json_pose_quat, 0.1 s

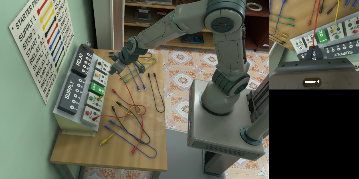R 570 -16 985, 50 -10 -86, 20 98 0, 10. Base. Camera 366 653 1692, 9 -63 -77, -98 -20 6
{"arm": {"position": [0.570, -0.016, 0.985], "rotation": [0.265, 0.098, 0.959, -0.027], "gripper": 0.010}, "base": [0.000, 0.000, 0.000]}

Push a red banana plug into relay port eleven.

{"arm": {"position": [0.577, -0.021, 0.993], "rotation": [0.241, 0.094, 0.966, -0.025], "gripper": 0.000}}
